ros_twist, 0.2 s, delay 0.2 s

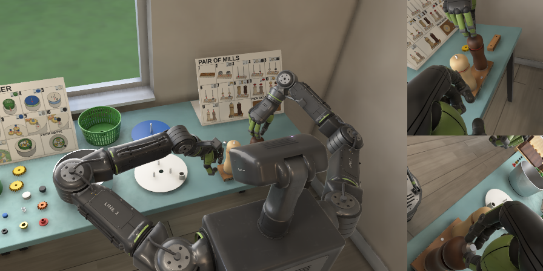R 513 -255 188, 0 -1 -100, -26 97 0, 10, tips 15 34 124, 24 60 125, 6 59 125, -10 40 61, -21 39 55. L 371 -26 218, -28 -28 -92, -71 70 0, 13, tips 18 -27 107, 17 -67 108, 6 -44 74, -10 -40 66, -22 -39 59. Base. Camera -336 341 1079, 68 -29 -67, -34 -94 6

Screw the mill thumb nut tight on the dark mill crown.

right_twist: {linear: {x: -0.001, y: 0.006, z: -0.009}, angular: {x: 0.01, y: 0.00, z: -1.43}}
right_gripper: {position: 0.000}
right_thumb: {thumb_x: 0.001, thumb_y: 0.014, thumb_z: -0.003}
right_index: {index_x: -0.002, index_y: -0.007, index_z: -0.003}
right_middle: {middle_x: 0.001, middle_y: -0.007, middle_z: -0.002}
right_ring: {ring_x: 0.000, ring_y: 0.002, ring_z: -0.005}
right_little: {little_x: -0.001, little_y: 0.002, little_z: -0.006}
left_twist: {linear: {x: 0.000, y: 0.003, z: 0.000}, angular: {x: 0.00, y: 0.00, z: 0.00}}
left_gripper: {position: 0.013}
left_thumb: {thumb_x: 0.000, thumb_y: 0.000, thumb_z: 0.000}
left_index: {index_x: 0.000, index_y: 0.000, index_z: 0.000}
left_middle: {middle_x: 0.000, middle_y: 0.000, middle_z: 0.000}
left_ring: {ring_x: 0.000, ring_y: 0.000, ring_z: 0.000}
left_little: {little_x: 0.000, little_y: 0.000, little_z: 0.000}
cmd_vel: {linear: {x: 0.000, y: 0.000}, angular: {z: 0.00}}
